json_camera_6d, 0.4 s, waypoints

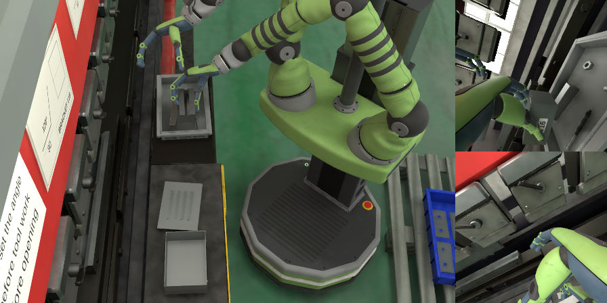R -192 -251 1453, -20 98 -3, -91 -17 39, 118, tips 15 -28 141, 23 110 144, 6 110 144. L -126 -153 1629, -33 92 24, 94 29 16, 51, tips 17 -11 148, 24 -77 145, 6 -77 145. Camera 1275, 2 -63 -78
{"right": {"position": [-0.192, -0.251, 1.453], "rotation": [-0.374, -0.104, -0.922, -0.906, -0.174, 0.387], "gripper": 0.118, "thumb": [0.015, -0.028, 0.141], "index": [0.023, 0.110, 0.144], "middle": [0.006, 0.110, 0.144]}, "left": {"position": [-0.126, -0.153, 1.629], "rotation": [-0.077, -0.275, 0.958, 0.942, 0.294, 0.160], "gripper": 0.051, "thumb": [0.017, -0.011, 0.148], "index": [0.024, -0.077, 0.145], "middle": [0.006, -0.077, 0.145]}}

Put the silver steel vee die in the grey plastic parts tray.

{"right": {"position": [-0.193, -0.251, 1.453], "rotation": [-0.373, -0.103, -0.922, -0.906, -0.174, 0.386], "gripper": 0.118, "thumb": [0.015, -0.028, 0.141], "index": [0.023, 0.110, 0.144], "middle": [0.006, 0.110, 0.144]}, "left": {"position": [-0.127, -0.130, 1.659], "rotation": [-0.103, -0.282, 0.954, 0.926, 0.324, 0.195], "gripper": 0.036, "thumb": [0.016, -0.040, 0.148], "index": [0.021, -0.055, 0.139], "middle": [0.006, -0.065, 0.141]}}
